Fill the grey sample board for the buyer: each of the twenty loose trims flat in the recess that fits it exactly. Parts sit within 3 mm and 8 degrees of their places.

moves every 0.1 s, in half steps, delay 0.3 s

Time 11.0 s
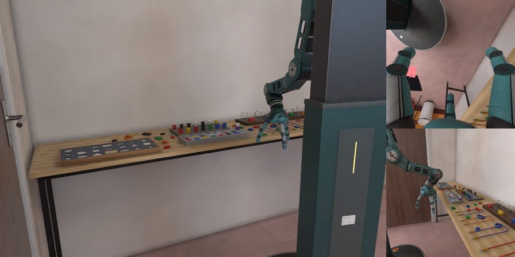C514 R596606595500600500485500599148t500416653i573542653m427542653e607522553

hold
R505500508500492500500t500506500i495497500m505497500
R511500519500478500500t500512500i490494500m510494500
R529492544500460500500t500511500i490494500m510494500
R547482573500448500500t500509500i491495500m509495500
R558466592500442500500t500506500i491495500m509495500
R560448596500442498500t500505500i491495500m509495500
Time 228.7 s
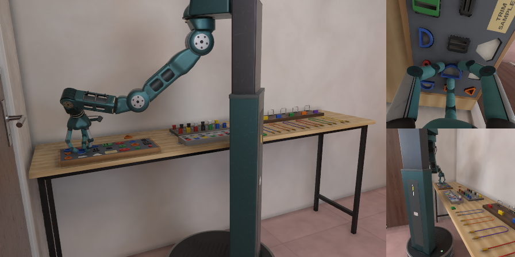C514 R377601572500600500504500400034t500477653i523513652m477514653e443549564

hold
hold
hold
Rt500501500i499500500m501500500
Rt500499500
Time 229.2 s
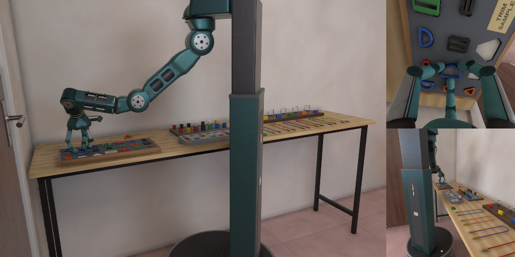C514 R377601572500600500505500400034t500477653i523513652m477514653e443549564

Ri501501500m499500500
Rt500498500i502501500m498501500
Rt500498500i503501500m498501500
Rt500497500i503502500m497502500
Rt500497500i501501500
Ri499500500
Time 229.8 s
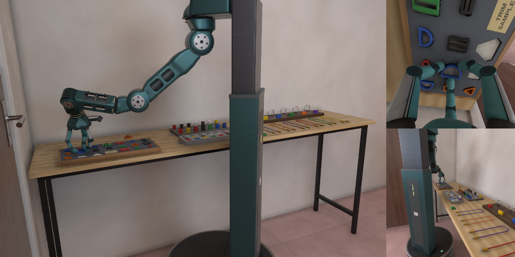C514 R377601572500600500505500400037t500475653i524514652m475514653e443549564

hold
hold
R502488500
R502468504500502500500
R505460518500506500500t500498500m501500500
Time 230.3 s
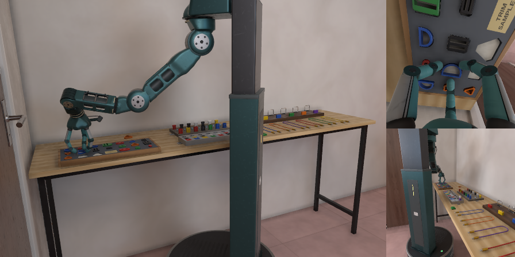C514 R377601572500600500505500400042t500472653i525514652m473516653e443549564

R508470538500512500500i501500500m502499500
R509486540500512500500
R506496524500508500500
hold
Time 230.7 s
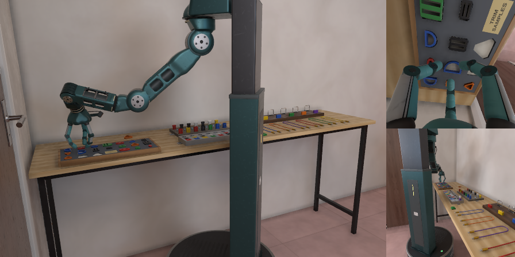C514 R378595575500600500500500400042t500471653i525514652m473515653e443549565

hold
hold
Rt500500499
R502500506
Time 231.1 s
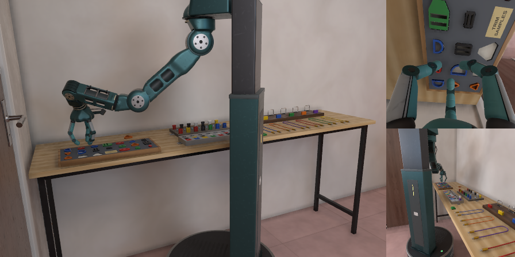C514 R379595578500600500497500400042t500470653i525515652m475515653e443550567

R512500523500504504500
R523500545501510508500
R539500574501518512500
R548500595501522514500
